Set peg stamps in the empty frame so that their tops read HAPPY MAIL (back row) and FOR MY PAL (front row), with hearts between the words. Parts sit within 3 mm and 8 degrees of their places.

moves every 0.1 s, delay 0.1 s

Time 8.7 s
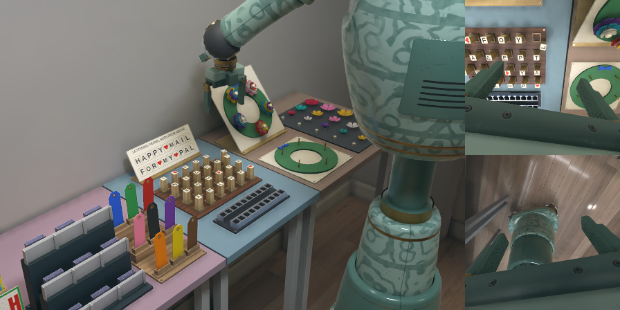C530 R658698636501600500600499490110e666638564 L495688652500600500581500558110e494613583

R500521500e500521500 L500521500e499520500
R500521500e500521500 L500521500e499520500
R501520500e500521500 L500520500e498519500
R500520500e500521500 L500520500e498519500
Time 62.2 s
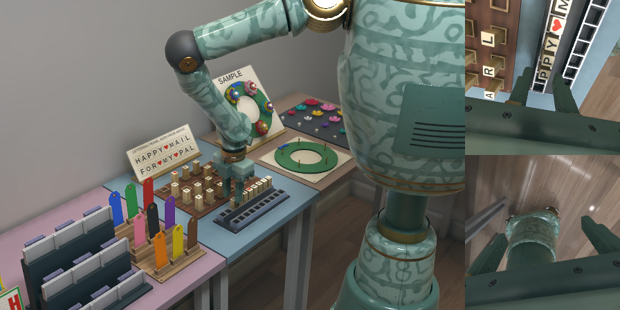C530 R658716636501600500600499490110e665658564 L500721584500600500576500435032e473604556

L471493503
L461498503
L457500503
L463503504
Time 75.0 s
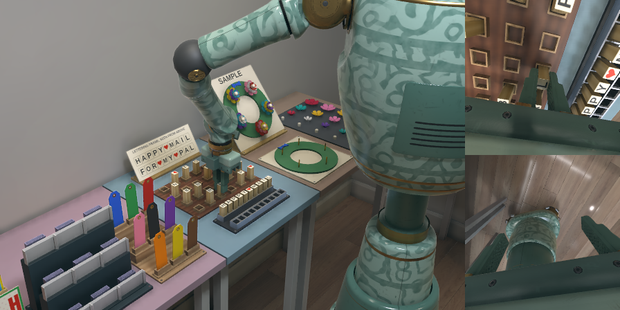C530 R658716636501600500600499490110e665658564 L493728603501600499576499435015e478615563

hold
L500499500
L500494500
L500486499
L502474499
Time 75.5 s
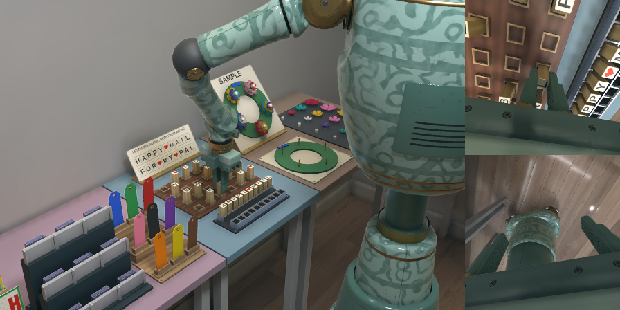C530 R658716636501600500600499490110e665658564 L493726603500600500576499435015e476613563

L506467500
L517471501500500500500
L529479501
L541489501
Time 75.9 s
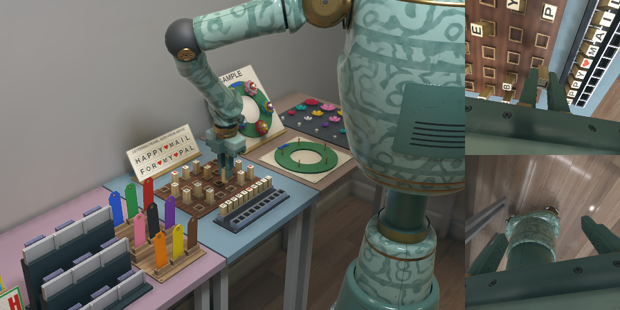C530 R658716636501600500600499490110e665658564 L499714603500600500576500435015e473603565

L551497502
L555500503
L555500503
L551500502
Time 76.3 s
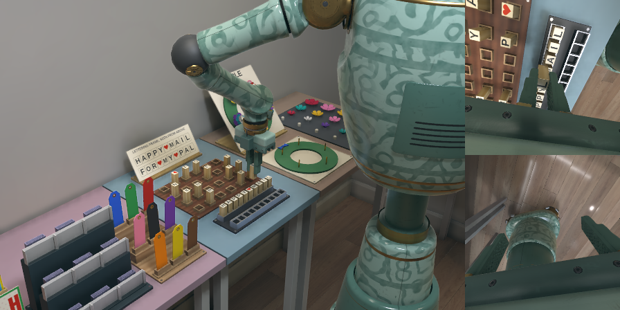C530 R658716636501600500600499490110e665658564 L522713604500600500576500435015e479617564

L544501501
L531505501
L519507501
L508505500
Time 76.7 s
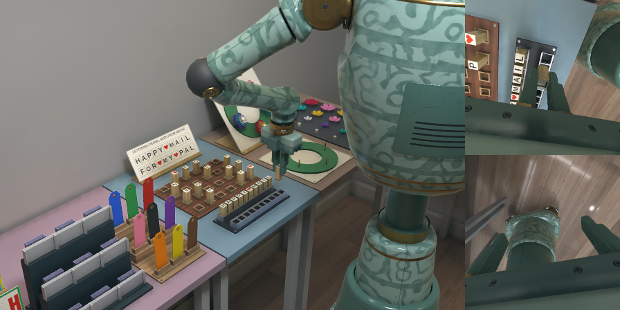C530 R658716636501600500600499490110e665658564 L536715605500600500576500435015e486628564

hold
hold
hold
L500505499
L500512499
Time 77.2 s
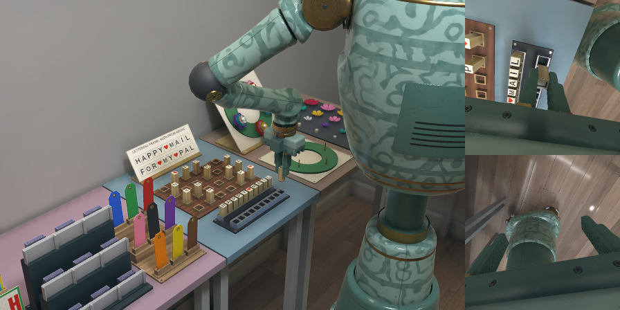C530 R658716636500600500600499490110e665658564 L536716605500600499576499434015e486629564

L500518499
L500521500
L500520500
L501517500
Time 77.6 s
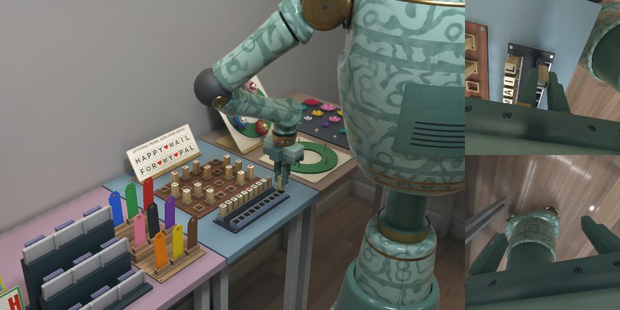C530 R658716636501600500600499490110e665658564 L536725605500600499576499435015e490633563

L500512500
L500508500
hold
hold
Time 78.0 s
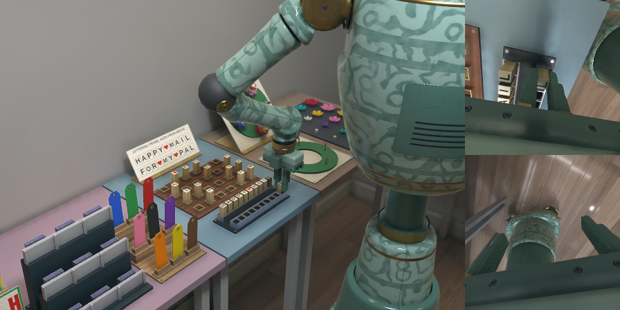C530 R658716636500600500600499490110e665658564 L536729605500600499576499435015e492635563

hold
L500500500500500500517
hold
hold
hold
